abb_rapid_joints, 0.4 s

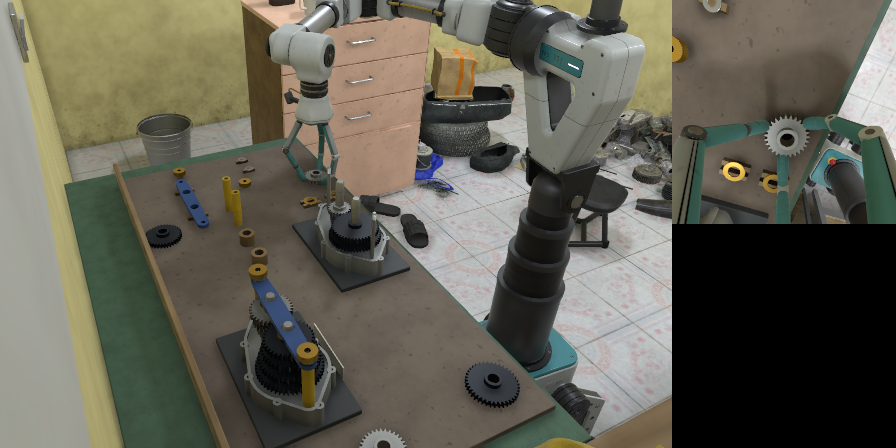R joints 99 63 -101 107 -90 83 48, 479 -270 882, 0 0 -100, -100 8 0, 48, tips 0 -28 198, 29 17 199, -27 14 199. Torso joints 314. Base. Camera 871 830 1563, -31 -76 -57, -93 37 1
MoveAbsJ [99.4,63.1,-101.1,106.5,-89.5,83.5,47.9], vmax, fine, tool0;
g_MoveTo 48.4;
Set_thumb [0.0,-27.5,197.9];
Set_index [29.1,17.1,199.1];
Set_middle [-27.2,13.9,198.7];
Set_torso [314.1];
Set_base [0.0,0.0,0.0];

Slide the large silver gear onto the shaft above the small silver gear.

MoveAbsJ [106.0,55.5,-99.1,106.0,-83.4,89.0,53.4], vmax, fine, tool0;
g_MoveTo 33.7;
Set_thumb [0.0,-7.3,192.6];
Set_index [-2.3,-1.1,188.4];
Set_middle [3.7,0.7,187.7];
Set_base [0.1,0.0,0.0];
